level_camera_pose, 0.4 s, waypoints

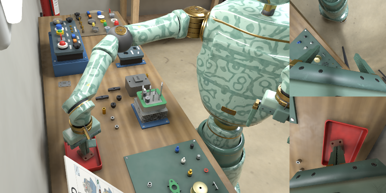R -160 712 537, 0 100 2, -72 1 -69, 2. L 411 542 509, -1 100 0, 86 1 -50, 110. Base. Camera 740, 4 65 76, 100 -6 0
R460678384500600502428501431002 L603636377499600500586501450110 B500500500

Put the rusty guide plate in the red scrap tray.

R461680384499600502427501431000 L603635377500600500586500450110
